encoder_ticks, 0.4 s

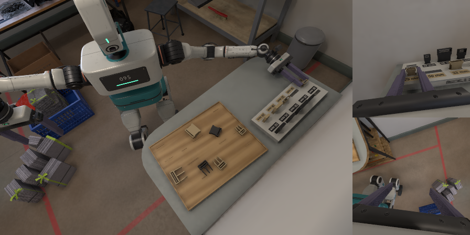R joints 154 66 -116 106 -56 115 -138, 330 -350 232, 0 0 -100, 0 -100 0, 128. L joints 141 139 -106 75 -69 40 -63, 268 844 40, 88 45 -17, 45 -89 0, 40. Torso joints 175. Base. Camera 746 157 833, -50 2 -87, 23 97 -11
3803,2797,725,3256,1410,3355,478,128,3656,3631,843,2899,1264,2500,1330,40,175,0,0,2048

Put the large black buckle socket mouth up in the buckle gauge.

3803,2797,725,3256,1410,3355,478,128,3619,3632,871,2920,1268,2516,1356,40,175,0,0,2048
